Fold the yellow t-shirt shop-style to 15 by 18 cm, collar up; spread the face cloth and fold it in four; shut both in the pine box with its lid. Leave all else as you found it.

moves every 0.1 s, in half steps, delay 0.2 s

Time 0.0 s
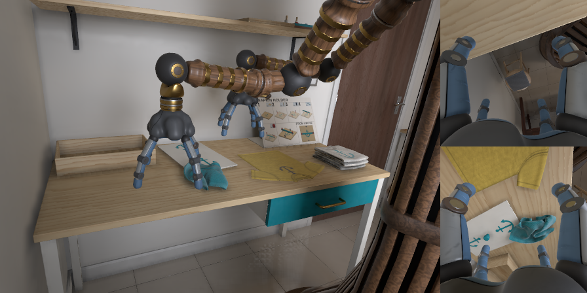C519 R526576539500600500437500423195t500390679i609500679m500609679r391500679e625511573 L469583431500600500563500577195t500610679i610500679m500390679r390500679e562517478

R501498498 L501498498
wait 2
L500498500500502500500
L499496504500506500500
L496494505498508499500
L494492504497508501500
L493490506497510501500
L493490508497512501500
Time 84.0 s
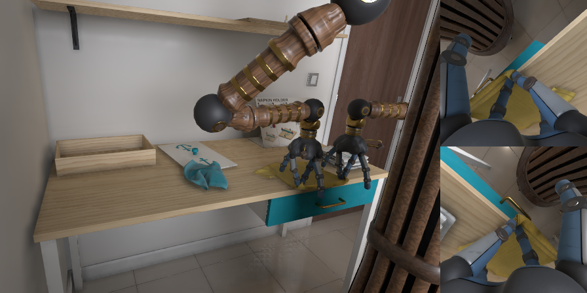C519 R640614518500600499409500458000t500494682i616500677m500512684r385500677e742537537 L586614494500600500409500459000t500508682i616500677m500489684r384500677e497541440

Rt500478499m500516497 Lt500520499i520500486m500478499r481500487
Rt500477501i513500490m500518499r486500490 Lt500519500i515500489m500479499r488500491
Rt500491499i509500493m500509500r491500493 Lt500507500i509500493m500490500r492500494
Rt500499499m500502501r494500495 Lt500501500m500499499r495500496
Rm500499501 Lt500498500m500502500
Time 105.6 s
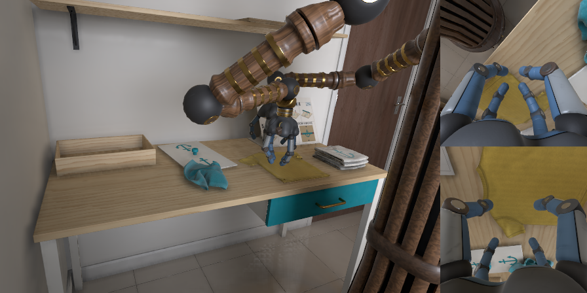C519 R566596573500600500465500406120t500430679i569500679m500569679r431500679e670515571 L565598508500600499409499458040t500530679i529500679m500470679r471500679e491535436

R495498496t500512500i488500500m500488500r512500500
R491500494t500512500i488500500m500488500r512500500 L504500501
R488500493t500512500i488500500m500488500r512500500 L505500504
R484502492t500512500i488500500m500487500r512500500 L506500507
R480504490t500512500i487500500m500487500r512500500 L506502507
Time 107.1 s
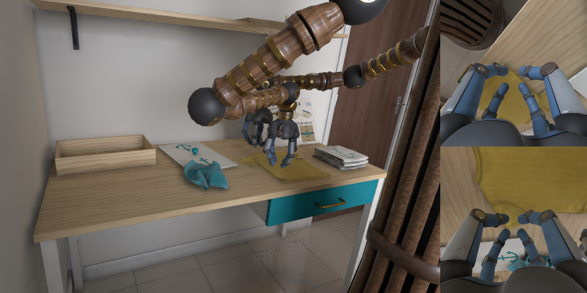C519 R550601566500600500465500406026t500476676i522500674m500522674r478500674e654516567 L568603513500600500409500459040t500530679i529500679m500470679r471500679e493537441

R482512491t500501500i498500500m500497499r502500500 L508510507
R483512489t500496502i506500503m500507503r494500503 L508512507
R484514492i504500502r496500502 L508512507
R486516492 L509514506
R486518492t500499501 L510516506
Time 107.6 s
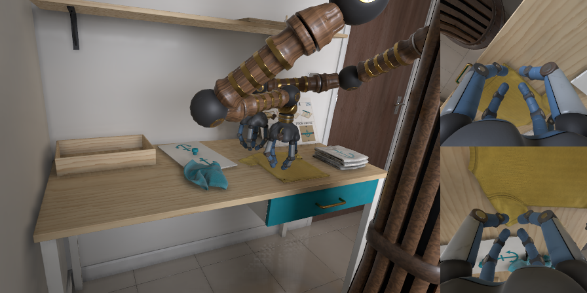C519 R544605564500600499465499406034t500472678i527500677m500526677r474500677e648517564 L569606516500600500409500459040t500530679i529500679m500470679r471500679e495538443

R487518490 L510516506
R490520492503500499500 L509516506
R492518493 L507516505
R492516493 L505514504
R495512496499500502500 L506512502
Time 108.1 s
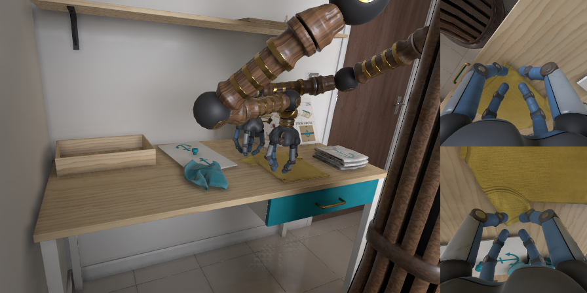C519 R540611562501600500465500406039t500470679i529500678m500529678r471500678e643519560 L571611518500600500409500459040t500530679i529500679m500470679r471500679e497540444

R497508497 L506508502
R499504497 L506504502
R501502498 L504502500
hold
hold
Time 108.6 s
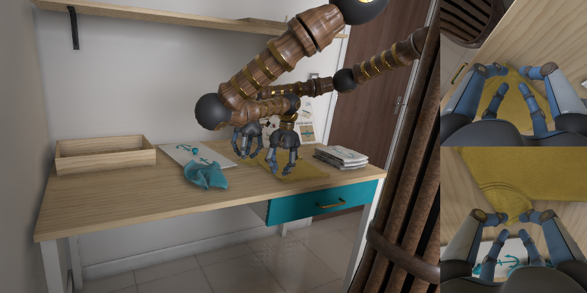C519 R538614561500600500465500406039t500470679i529500678m500529678r471500678e640520558 L572614519500600500409500459040t500530679i529500679m500470679r471500679e498541445

R503498499
hold
Lt500512500i505500500m500493499r507500500
Lt500514500
Lt500515501m500492500r507500500
Lt500517501m500490501r507500500
Lt500518501m500489501r507500500
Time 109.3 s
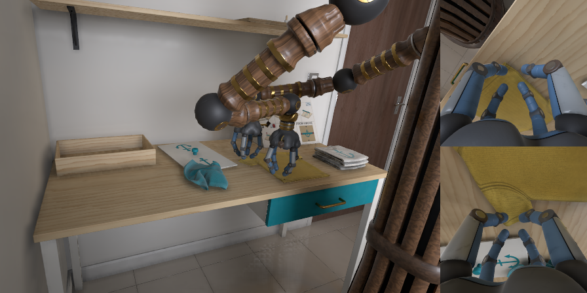C519 R538614561500600500465500406039t500470679i529500678m500529678r471500678e640520558 L572614519500600500409500459054t500539679i533500679m500466678r475500679e498541445

Lt500518500m500489501r507500500
Lt500517499m500489501
Lm500489501
Lm500489500
Lm500489500
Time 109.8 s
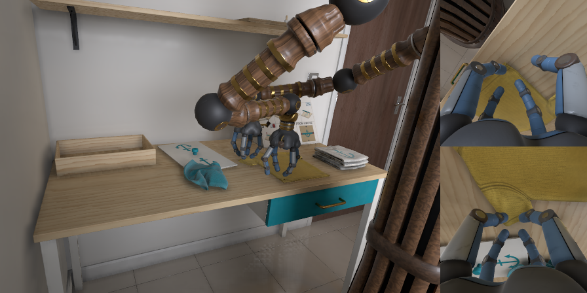C519 R538614561500600500465500406039t500470679i529500678m500529678r471500678e640520558 L572614519500600500409500459095t500566680i534500679m500451679r484500680e498541445

Lm500489500
Lm500489499
Lm500490499
hold
R503502499 L502504501
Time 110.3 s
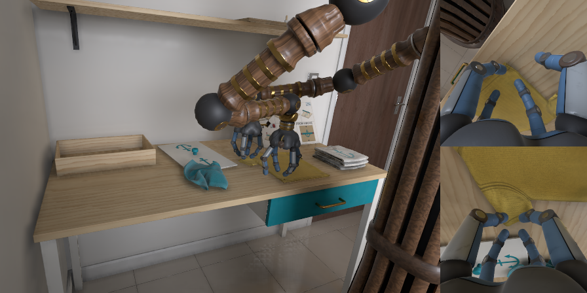C519 R538614561500600500465500406039t500470679i529500678m500529678r471500678e640520558 L572614519500600500409500459118t500572679i534500679m500434680r485500679e498541445

R503508499 L502508501
R501512498 L503512499
R501516498 L502516501
R503516497e491500496 L504518501
R503516497 L504516501
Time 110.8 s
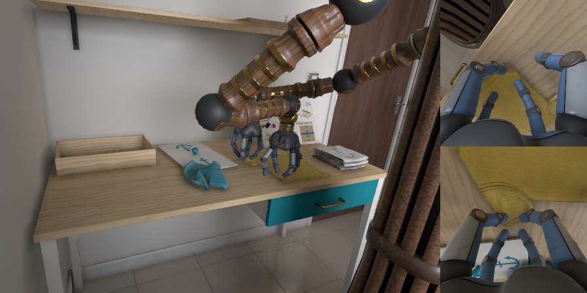C519 R538616561500600500465500406039t500470679i529500678m500529678r471500678e640521558 L572616519500600500409500459124t500572679i534500679m500428679r485500679e499541445

R503512499 L504512501
R503508499 L503510499499500502500
R503504499
R503500499500498500500
hold
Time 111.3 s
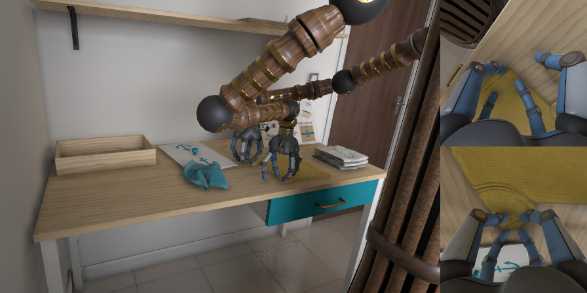C519 R538620561500600500465500406039t500470679i529500678m500529678r471500678e639522557 L572620519500600500409500459124t500572679i534500679m500428679r485500679e500543445

hold
hold
R503500499 L502500501
L502502501
R503500497
R503502499
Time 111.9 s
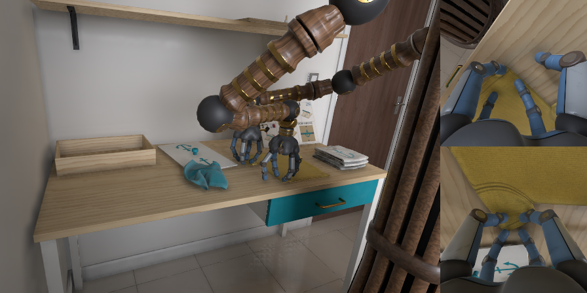C519 R538620561500600500466500406039t500470679i529500678m500529678r471500678e639522557 L572620519500600500409500459124t500572679i534500679m500428679r485500679e500543445

R503502499 L503500499
L503502499
hold
R503502499t500499500i501500501r499499501
L503502499
Rr498499501
R503504499
hold
Rt500499501
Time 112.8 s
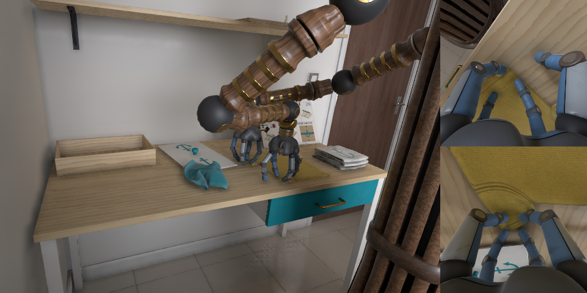C519 R538621561500600500466500406039t500470678i529500679m500529678r471500678e639522556 L572621519500600500409500459124t500572679i534500679m500428679r486500679e500543445

hold
Rt500502501i498500501m500498501r501500501
R504502500t500505500i495500500m500496500r504500500
Rt500505500m500495500 L503504499
R506504500t500506500i494500500m500494500r505500500
Rt500505500i495500500m500495500r504500500 L503502499
R509502499t500505500i495500500m500495500r504500500
Rt500505500i495500500m500494500r505500500
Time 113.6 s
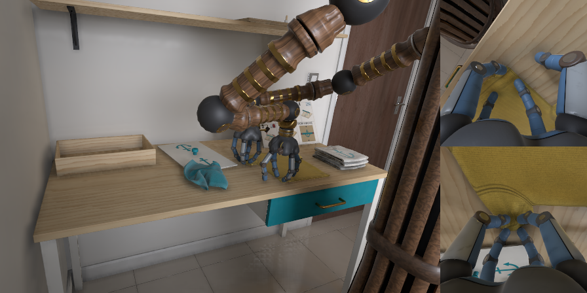C519 R538621561500600500466500406027t500477679i523500679m500524679r476500679e639522556 L572621519500600500409500459124t500572679i534500678m500428679r486500679e500543445

R506504500t500504500i495500500m500494500
R506504500t500504500i495500500m500494499r504500500
R508504501t500504500i495500500m500494499r505500500
R508504501t500504500i495500500m500494499
R508504501t500504500i495500500m500495500r504500500
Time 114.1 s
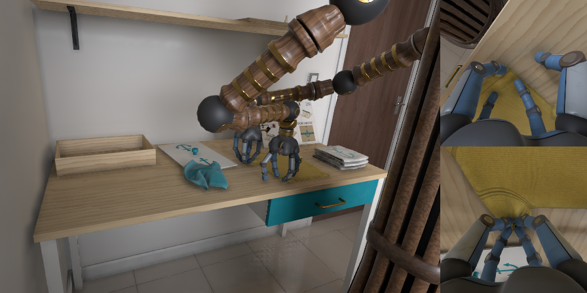C519 R539621561500600500466500406012t500485679i515500679m500516679r482500679e640522557 L572621519500600500409500459124t500572679i534500678m500428679r486500679e500543445

R508504501t500505500i495499500m500494500r505500500
R508504501t500505500i500499500m500494500r506500500
R508506501t500501499m500491500r507500499 L503504499
R508506501t500504498i495498498r505499498 Lr499500500
Rt500514492i480499489m500479487r519499488
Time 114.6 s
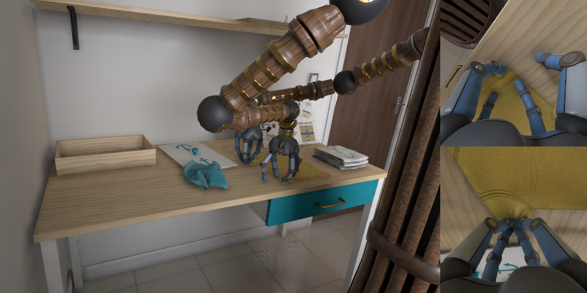C519 R540620562500600500466500406006t500488681i514502680m500513682r485501681e641522557 L572621519500600500409500459124t500572679i534500678m500428679r486500679e500543445

R506506500t500525485i467500478m500467474r533500477 L503502499
Rt500531479i459499468m499459464r541501467
R504502500i460498469
Rm499459466r540499469
Rt500528480
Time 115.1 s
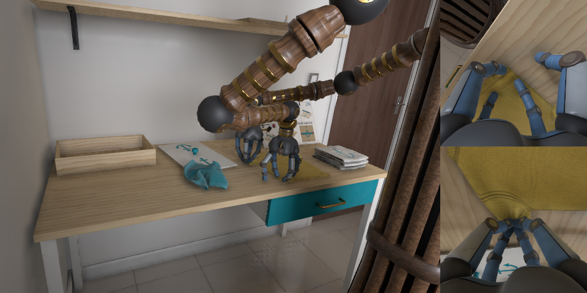C519 R541620562500600500466500406001t500490679i511502679m501511681r486501680e642522558 L572621519500600500409500459124t500572679i534500678m500428679r486500678e500543445

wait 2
Li493500501r507500499
hold
Li493500501
Li493500500
Li493500500
Li493500500
Li492500499
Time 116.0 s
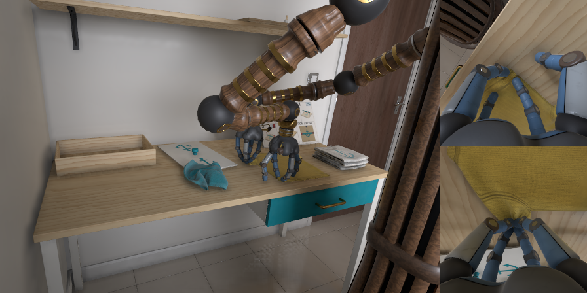C519 R541620562500600500466500406001t500490679i511502679m501511681r486501680e642522558 L572621519500600500409500459124t500572679i525500679m500428679r492500678e500543445

Li491500498
Li490500496
L501502498i489500495
Li489500495
Li490500495
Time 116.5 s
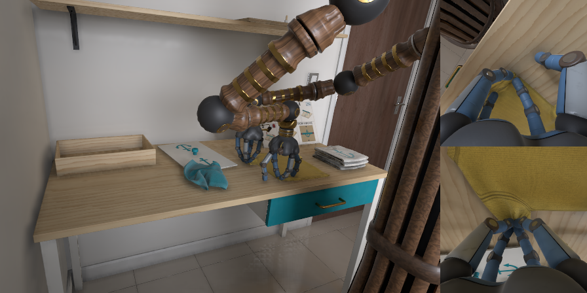C519 R541620562500600500466500406001t500490679i511502679m501511681r486501680e642522558 L572621519500600500409500459124t500572679i513500677m500428678r492500678e500543445

Li489500494r501500499
hold
R504498500 L503500499
R504494500 L504498500
R504488500 L505492498
R506482500500502500500 L508488497
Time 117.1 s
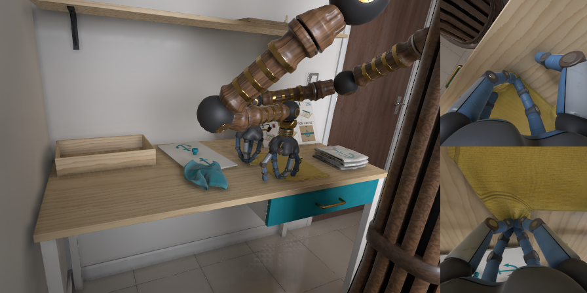C519 R541620562500600500466500406001t500490679i511502679m501511681r486501680e642522558 L572621519500600500409500459124t500572679i506500675m500428679r489500679e500543445

R510478502 L508486497
R514478503 L510486497
R513480505 L510486497
R513482505 L511488498
R516482504 L511490500
